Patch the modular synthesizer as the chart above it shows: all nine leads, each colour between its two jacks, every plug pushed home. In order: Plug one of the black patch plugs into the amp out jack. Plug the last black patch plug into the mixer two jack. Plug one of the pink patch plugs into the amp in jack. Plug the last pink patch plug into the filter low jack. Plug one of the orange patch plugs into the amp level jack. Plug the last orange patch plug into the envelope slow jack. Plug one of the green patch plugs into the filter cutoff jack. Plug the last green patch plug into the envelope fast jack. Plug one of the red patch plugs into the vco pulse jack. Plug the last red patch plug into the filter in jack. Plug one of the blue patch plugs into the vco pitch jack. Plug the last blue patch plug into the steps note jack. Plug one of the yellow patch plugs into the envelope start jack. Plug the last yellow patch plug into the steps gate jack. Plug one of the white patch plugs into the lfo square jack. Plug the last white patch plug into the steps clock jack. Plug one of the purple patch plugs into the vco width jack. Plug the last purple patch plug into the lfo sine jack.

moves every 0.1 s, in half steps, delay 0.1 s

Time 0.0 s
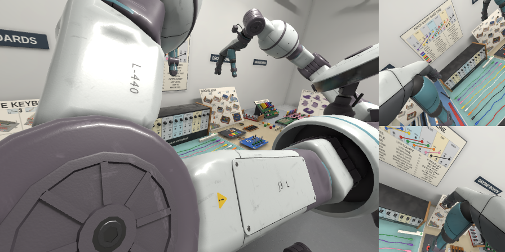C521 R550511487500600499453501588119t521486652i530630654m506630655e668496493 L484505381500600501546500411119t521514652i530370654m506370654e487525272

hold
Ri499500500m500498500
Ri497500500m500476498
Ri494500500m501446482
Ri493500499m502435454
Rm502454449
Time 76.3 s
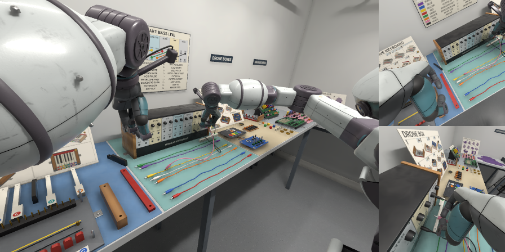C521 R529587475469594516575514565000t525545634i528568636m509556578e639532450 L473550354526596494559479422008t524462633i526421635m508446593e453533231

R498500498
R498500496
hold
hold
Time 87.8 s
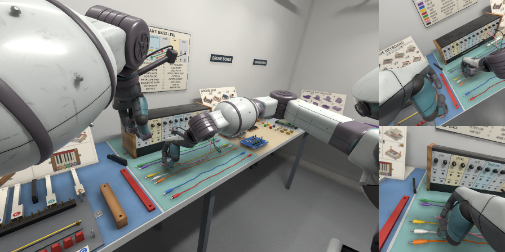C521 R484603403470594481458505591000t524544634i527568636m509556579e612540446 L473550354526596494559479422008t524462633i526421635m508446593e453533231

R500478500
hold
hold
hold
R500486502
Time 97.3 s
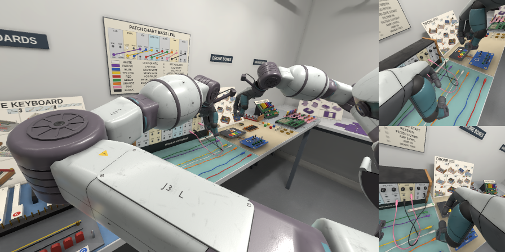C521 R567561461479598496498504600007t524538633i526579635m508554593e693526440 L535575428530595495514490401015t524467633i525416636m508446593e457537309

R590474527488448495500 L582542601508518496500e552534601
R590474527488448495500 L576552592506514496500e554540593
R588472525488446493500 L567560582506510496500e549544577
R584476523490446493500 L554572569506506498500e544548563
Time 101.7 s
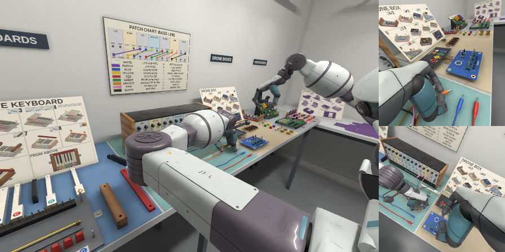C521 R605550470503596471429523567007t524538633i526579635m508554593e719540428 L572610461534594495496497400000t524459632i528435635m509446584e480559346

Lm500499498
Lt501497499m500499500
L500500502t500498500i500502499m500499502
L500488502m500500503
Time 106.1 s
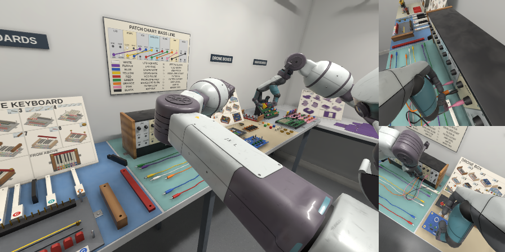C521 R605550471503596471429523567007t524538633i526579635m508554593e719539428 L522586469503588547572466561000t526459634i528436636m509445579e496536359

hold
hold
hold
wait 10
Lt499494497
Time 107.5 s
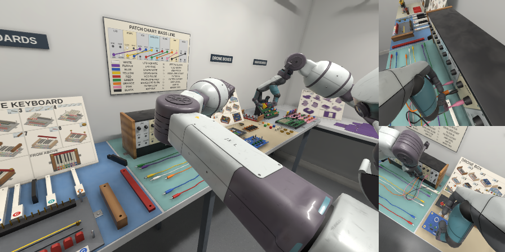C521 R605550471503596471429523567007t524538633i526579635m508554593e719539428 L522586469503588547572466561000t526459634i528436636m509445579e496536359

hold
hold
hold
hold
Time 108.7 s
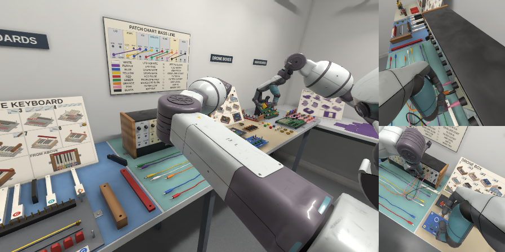C521 R605550471504596471429523567007t524538633i526579635m508554593e719539428 L521586471508590543573466560000t525459633i528435636m509445579e497536360

L491498509
L493500508
L494500506
hold
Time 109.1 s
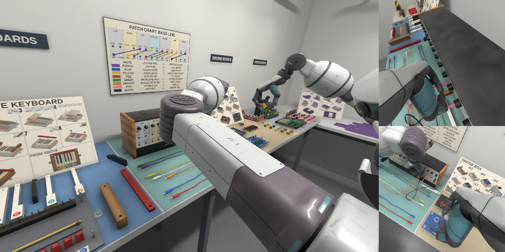C521 R605550470504596471429523567007t524538633i526579635m508554593e719539428 L520586473509591541573466559000t525459633i528435636m509445579e498537361

L498500502
hold
hold
hold
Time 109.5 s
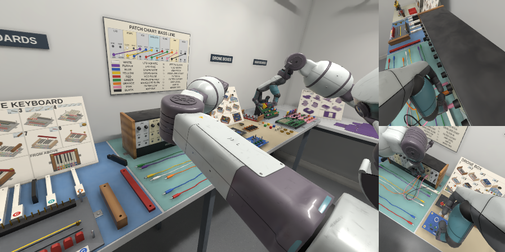C521 R605550470503596471429523567007t524538633i526579635m508554593e719539428 L519586473509591542573466559000t525459633i528435636m509445579e499537361

hold
hold
L500500500
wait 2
Lt501490496i502509494m500500501
L498500502t502486493i503513491
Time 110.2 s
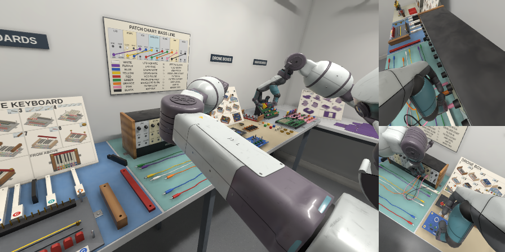C521 R605550471503596471429523567007t524538633i526579635m508554593e719539428 L519586473509590542573466559000t525459633i528435636m509445579e499537361

L496498504i503514491
Lt502485493
L496498502t502482492i504517489m500500499
L496500502t503480490i505519486
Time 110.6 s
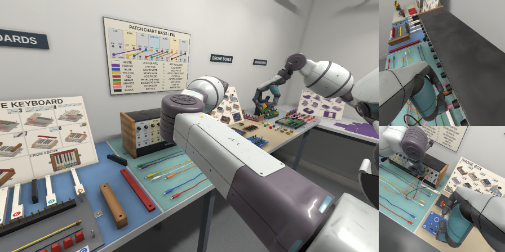C521 R605550470503596471429523567007t524538633i526579635m508554593e719539428 L519585474509590542573466559000t525458633i528435636m509445580e499537361

L496500504t503477488i505522484
L496500504t504475486i506524481
L494500504t504473483i506527478
Lt505472483i507528477
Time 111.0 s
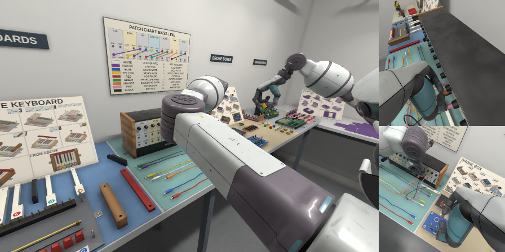C521 R605550470503596471429523567007t524538633i526579635m508554593e719539428 L519585474509590542573466559000t524457633i528435636m509445579e499537361

L496502504
Lt504474484i506525479
L494500504t505471482i507527477
L492502506
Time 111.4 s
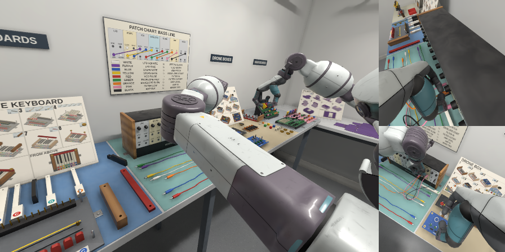C521 R605550470503596471429522567007t524538633i526579635m508554593e719539428 L518585474509590542573466559000t524457634i528435637m509445579e499537362

L491502511
L489502511
L487502513
L485502515
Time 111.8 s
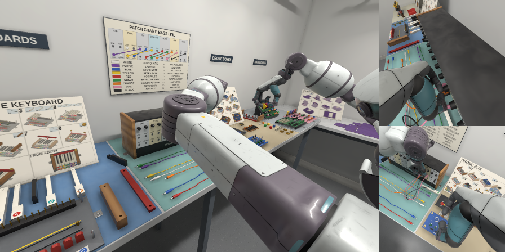C521 R606550470503596472429522567007t524538633i526579635m508554593e719539428 L518585475509591542573466559000t524457634i528435637m509445579e500537362

L483502515
L483502515
hold
hold
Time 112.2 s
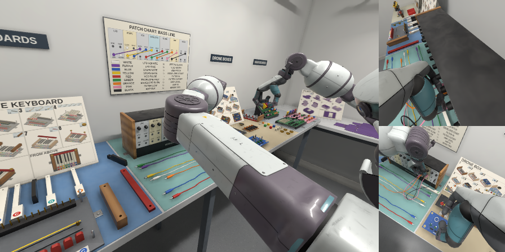C521 R606550470503596472429522567007t524538633i526579635m508554593e719539428 L517585476509591541573466559000t522456633i528435637m509445579e501537363

hold
L488500507t504480489i505521485e502490500
L492500504t501494497i501507496
L496500502t500501500i500499500
L500502500
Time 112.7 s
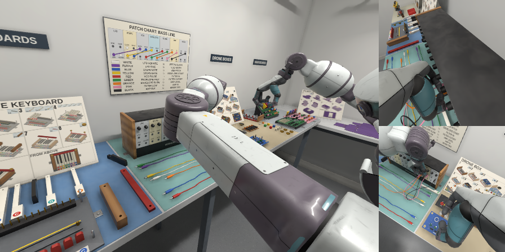C521 R606550470503596471429522567007t524538633i526579635m508554593e719539428 L517585476509590542573466559000t522457633i528435637m509445579e501536363

L502502500t501501500
L504498498i500499501
L501482490t500503500i499496501
R496500498 L501462478500500502500t501506499i499490499m500501505
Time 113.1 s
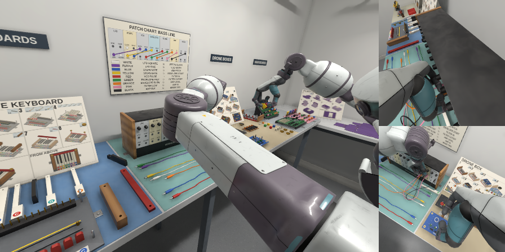C521 R605550471504596471429523567007t524538633i526579635m508554593e719539428 L517585476509590542573466559000t522458633i528434637m509445579e501536362

R479506485500502502500 L517448455496500504500t501508500i498487498m500500507e483462481
R458514468500506502500 L540444433494502506500t501504500i499492498m500500507e484428471
R431524450500510504500 L551450411493506508500t501500500m500500507e481390453
R412530435500512506500 L544456393491514511500t501498500m500500506e476382439
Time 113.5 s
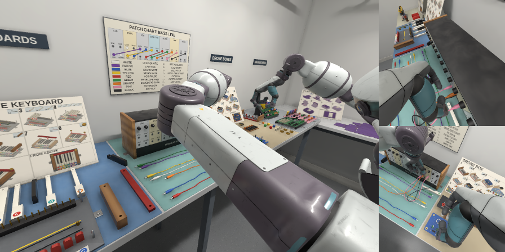C521 R601551468502596471430522568007t524538633i526579635m508554593e718539429 L521576468507591540574469559012t523465633i526422636m509445585e497528358

R399534428500512508500 L511462381490528507500t501498500m500500505e447410417
R395536426500512508500 L476470377490540503500t500498500e418448397
R391536424500512508500 L447474379492548500500e401474380
R389536425502512508500 L435478382494552498500m500500501e400490370
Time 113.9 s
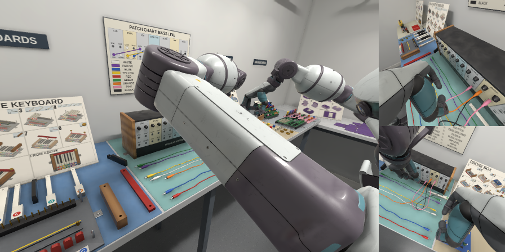C521 R582558454495596472436519574007t524538633i526579635m508554593e710537433 L525568445507593535585476547009t524463633i526421635m509445592e487509342

R393536426503512510500 L431476384494554498500e403498358
R395536424501514510500 L433476386494554500500e413504353
R397536424500514508500 L433476388496554500500e419524351
R395536426502512508500 L433478388496552500500e427538350
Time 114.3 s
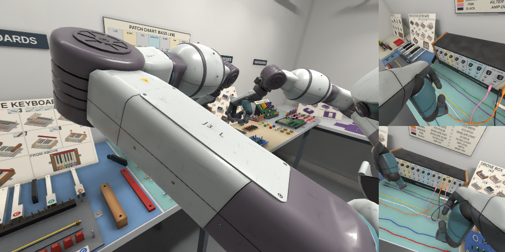C521 R559566438488596473442515580007t524538633i526579635m508554593e695533441 L512564420518595527597478512009t524462633i526421635m509445593e467508313

R393536426502512508500 L431478388496552500500e441538347
R395536426502512508500 L433476388496552500500e454534344
R397536424502512508500 L433476388496554500500e466536342
R397536426502512508500 L435476388496554502500e477542345
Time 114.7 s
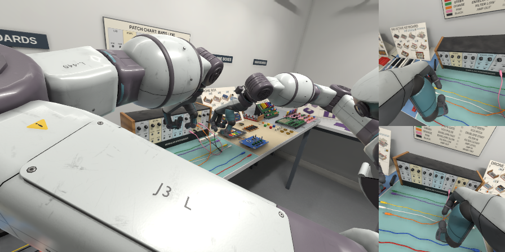C521 R537574423481595476449511585007t524538633i526579635m508554593e672529447 L498559397525595516595479476009t524462633i526421635m509445593e454515281

R397540428502512508500 L433478390496552502500e487546351
R402544432502512508500 L433478392496552502500e497544356
R412554437502510506500 L435478394498552502500e508542365
R422560443502506504500 L442478399498548502500e513540381
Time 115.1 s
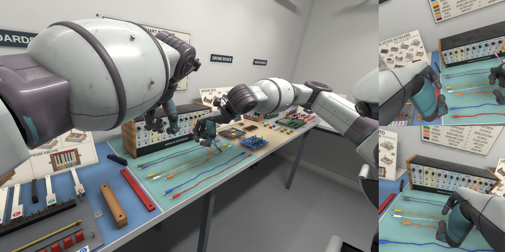C521 R515582408474595480456507589007t524538633i526579635m508554593e644527449 L485554373527596504580480443009t524462633i526421635m509445593e451524250

R435568452502504504500 L453484419498538500500e513536411
R446570461 L465486444498528500500e510524439
R460566472 L482494471498516500500e506512470
R471552482
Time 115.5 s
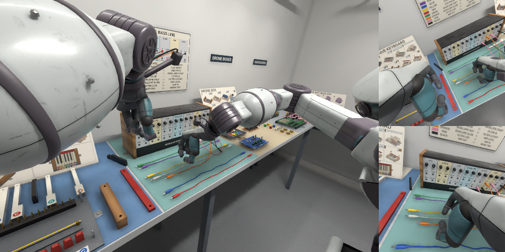C521 R501595398472594482459505591007t524538633i526579635m508554593e623533448 L474551355526596496561480423009t524462633i526421635m509445593e454531230

R485530491
R496510496
hold
L500500500
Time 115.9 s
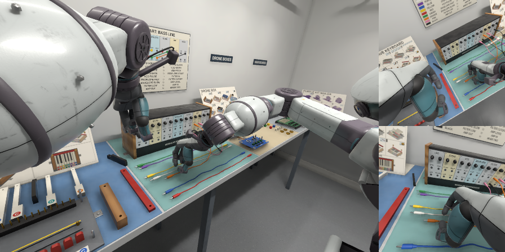C521 R497603395472594482459505591007t524538633i526579635m508554593e617537447 L474550354526596494559480422009t524462633i526421635m509445593e454532229

R498500498500502500500
R483508491498510500500
R469518484498516500500
R467528482500516500500
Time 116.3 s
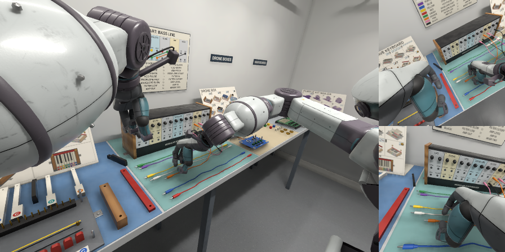C521 R497602395471594482460505591007t524538633i526579635m508554593e615537447 L474550354526596494559480422009t524462633i526421635m509445593e454531229

R475530485502514502500
R490530493
R498526496
R502516502500500500500
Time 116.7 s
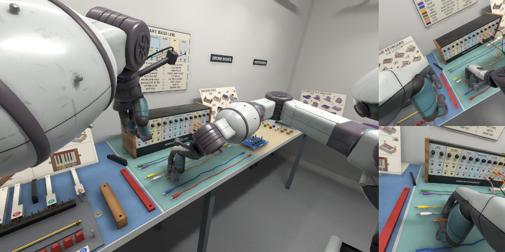C521 R490609391469594485470505595007t524538633i526579635m508554593e606541444 L473551354526596494559480422009t524462633i526421635m509445593e454531229

hold
hold
hold
hold
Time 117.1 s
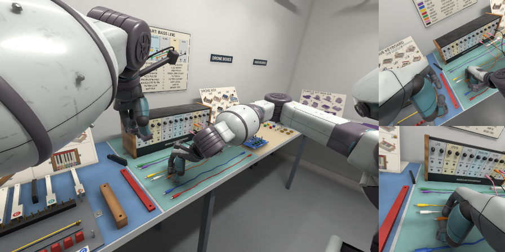C521 R491611392469594485470505595007t524538633i526578635m508554593e606543444 L474550354526596494559480422009t524462633i526421635m509445593e454531229

hold
hold
Rt500502500i500497500
Rt500504500i500496500
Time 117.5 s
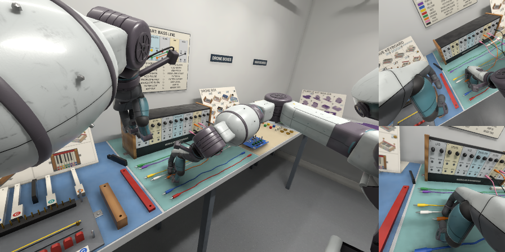C521 R491611392469594486470505595007t524538633i526578635m508554593e606543444 L474550354526596494559480422009t524462633i526421635m509445593e454532229

Ri500495500
Rt500503500i500495500
Rt500503500i500495500
Rt500503500i501495500
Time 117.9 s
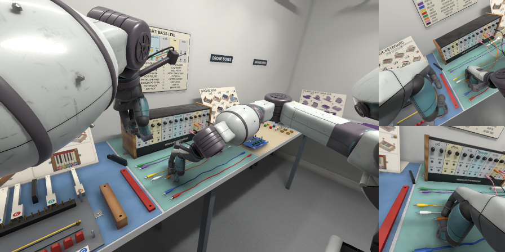C521 R491611392469594486470505595001t524542633i527574635m508554593e606543444 L474550354526596494559480422009t524462633i526421635m509445593e454532229

Rt500503500i501495500
Rt500504500i501495500
Rt500499500i500499500
R500502500t500504498i500496498m500500499
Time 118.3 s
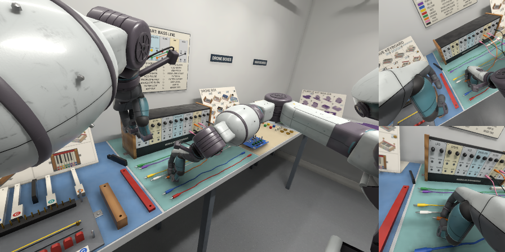C521 R491611392469594485470505595000t524545634i528569636m508554593e606543444 L474550354526596494559480422009t524462633i526421635m509445593e454531229

Rt501507496i501493496m500500496
Rt501509496i502491495
R500502500t501509496m500500496
Rm500500496
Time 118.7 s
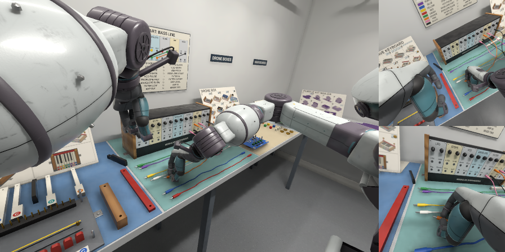C521 R491611392469594485470505595000t524545633i527568636m508554590e606543444 L474550354526596494559480422009t524462633i526421635m509445593e454532229

Rm500500496
R500504500m500500496
hold
Rm501500496
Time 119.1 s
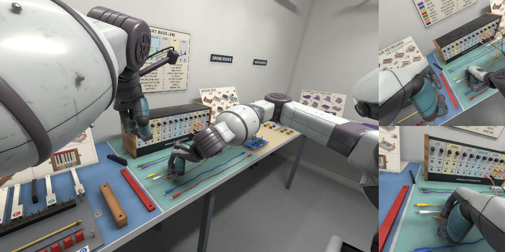C521 R491611392469594486470505595000t524545633i528568636m508554584e606543444 L474550354526596494559480422009t524462633i526421635m509445593e454531229

R498502500
Rm500501497
hold
hold
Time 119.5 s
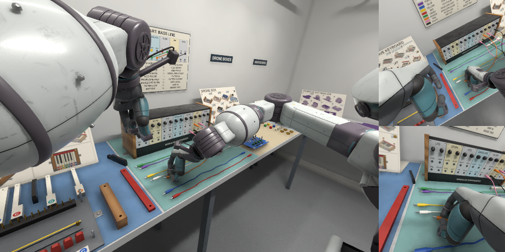C521 R491611392469594485470505595000t524545633i528568636m509554581e606543444 L474550354526596494559480422009t524462633i526421635m509445593e454532229

R500488500t501511495i501489494m500501499
R500474500
R500454502500502500500e506470500
R504438506498506500500e510460499
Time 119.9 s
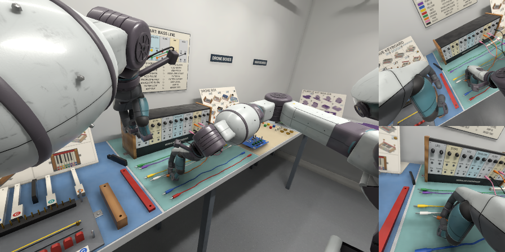C521 R491609392469594486470505595000t524545633i527568636m509556579e606542444 L474550354526596494559480422009t524462633i526421635m509445593e454532229

R519420523498518500500e516454499
R539414542498534498500e522454501
R549410555496546498500e528452502
R554414563496552498500e530452500
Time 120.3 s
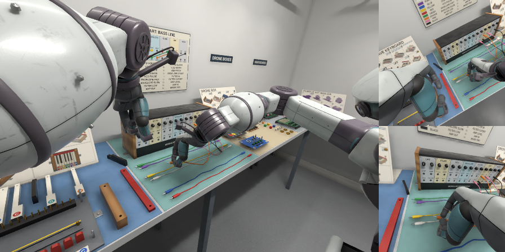C521 R495594396467594488483506598000t524545633i527568636m509556579e610534444 L474551354526596494559480422009t524462633i526421635m509445593e454532229

R552430571496554498500e528462500
R549456575496554496500e524470501
R539488584496554496500e522460497
R534516592496554498500e518476499
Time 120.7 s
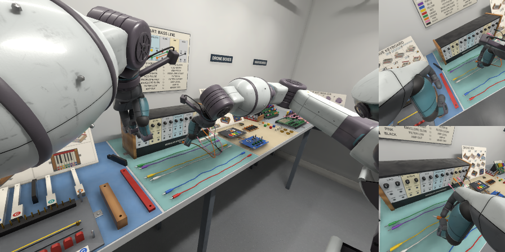C521 R504580408465593496515510598000t524545633i527568636m509556579e616526445 L474550354526596494559480422009t524462633i526421635m509445593e454532229

R528544598496554500500e512510505
R522558601498552500500e505536510
R510564600498548500500e496540508
R494554593498542500500e482532503
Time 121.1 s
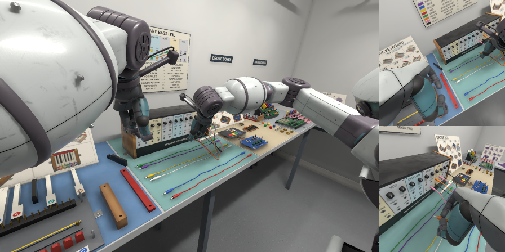C521 R511586431466594508554513583000t524545633i527568636m509556579e620526446 L474551354526596494559480422009t524462633i526421635m509445593e454531229

R477538580500530500500e474524498
R466524564502520500500e466520494
R463516550502514500500e463516492
R464510540500510502500e469508492
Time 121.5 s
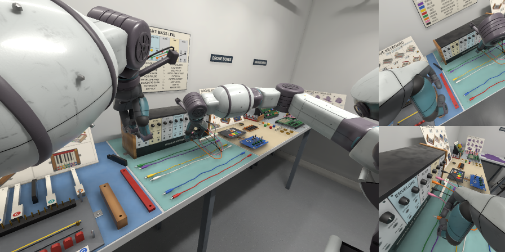C521 R508595448468594514572514568000t524545633i527568636m509556579e615532446 L474550354526596494559480422009t524462633i526421635m509445593e454531229

R477506523
hold
R500500498502500500500
hold
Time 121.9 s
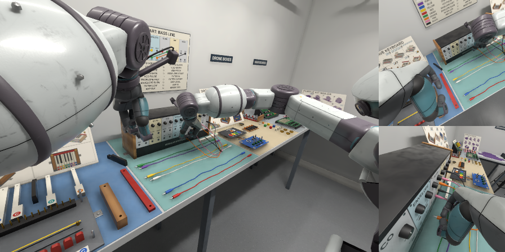C521 R503597454469594515575515564000t524545633i527568636m509556579e611533445 L474551354526596494559480422009t524462633i526421635m509445593e454531229

hold
R494498508
R489494517500502502500
R487494519
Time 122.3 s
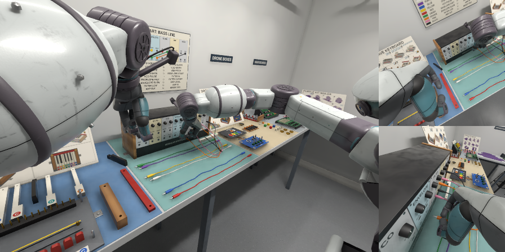C521 R503596454469594516575514564000t524545633i527568636m509556579e610533445 L474550354526596494559480422009t524462633i526421635m509445593e454531229

R489496515
R491498513
R493498508
R494500506
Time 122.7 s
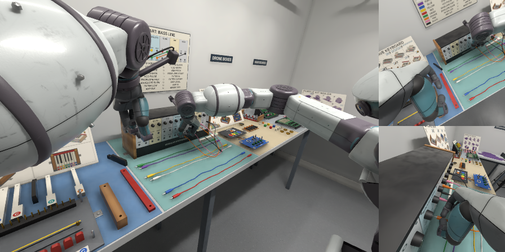C521 R500596457468593516576515564000t524545633i527568636m509556579e609533444 L474550354526596494559480422009t524462633i526421635m509445593e454531229

R496500504
R496500504
hold
hold
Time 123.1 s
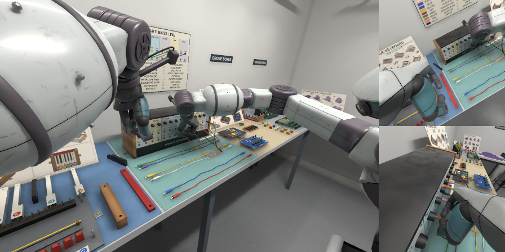C521 R500595458468593516576515564000t524546633i527568636m509556579e608534444 L474550354526596494559480422009t524462633i526421635m509445593e454531229

hold
Rt503518490i504482488m500500501
R498498502502500500500t504527483i506474481
R496498504t504528482i506473480
R494498506t505528482i507472479
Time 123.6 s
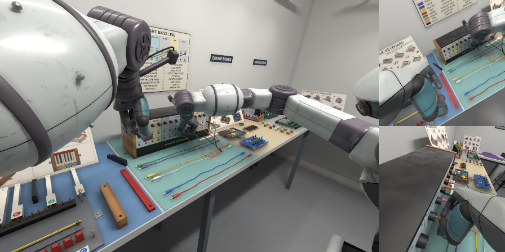C521 R500595458468593516576515564000t524546633i527568636m509556579e608534444 L474550354526596494559480422009t524462633i526421635m509445593e454531229

R494498508m500500499
R494498508t505528481
R494498508
R493498508
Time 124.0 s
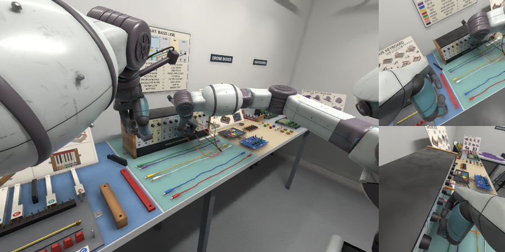C521 R499595459468593517576514564000t524546634i527568637m509556579e607534444 L474550354526596494559480422009t524462633i526421635m509445593e454531229

R491498511
R489498513
R489498515
R489500515
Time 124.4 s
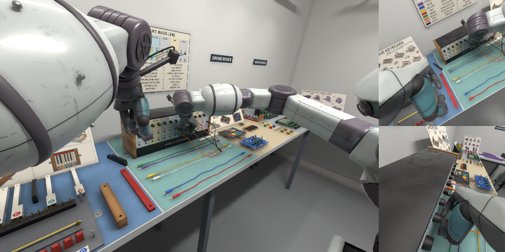C521 R498595460468593517576514564000t522547633i527569637m509556579e607534443 L474550354526596494559480422009t524462633i526421635m509445593e454531229

R489498515
R489498515e494492496
R489498517
hold
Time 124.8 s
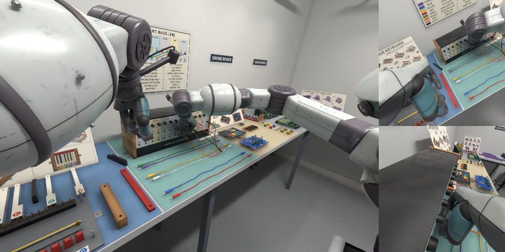C521 R497595461468593517576514564000t521547633i527569637m509556579e606534443 L474550354526596495559480422009t524462633i526421635m509445593e454531229

hold
hold
hold
R493500510t504515492i503484490 L481502491500502500500
